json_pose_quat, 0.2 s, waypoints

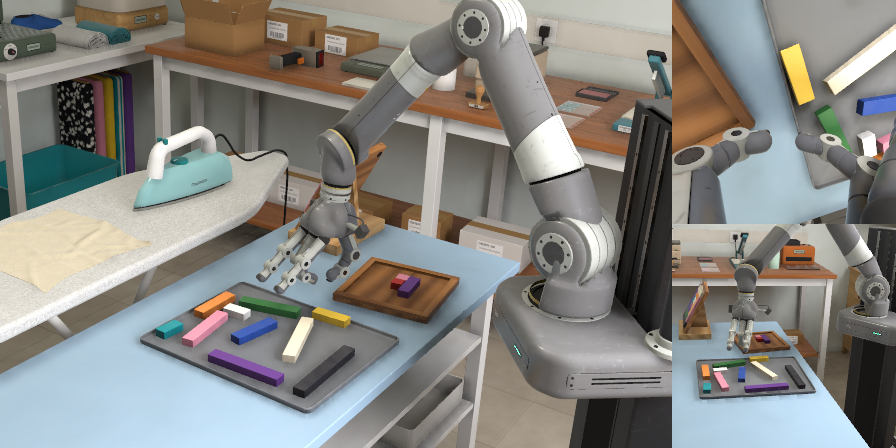R 434 -342 841, 11 7 -99, 85 51 13, 25, tips 0 -25 158, 30 125 157, 0 23 160, -30 125 157. Base. Camera 654 1381 1698, -13 -91 -39, -99 12 5
{"arm": {"position": [0.434, -0.342, 0.841], "rotation": [0.032, 0.493, 0.867, 0.058], "gripper": 0.025, "thumb": [0.000, -0.025, 0.158], "index": [0.030, 0.125, 0.157], "middle": [0.000, 0.023, 0.160], "ring": [-0.030, 0.125, 0.157]}, "base": [0.000, 0.000, 0.000]}

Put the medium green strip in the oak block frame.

{"arm": {"position": [0.496, -0.329, 0.831], "rotation": [0.025, 0.343, 0.937, 0.065], "index": [0.030, 0.124, 0.158], "middle": [0.000, 0.022, 0.160], "ring": [-0.030, 0.124, 0.158]}}
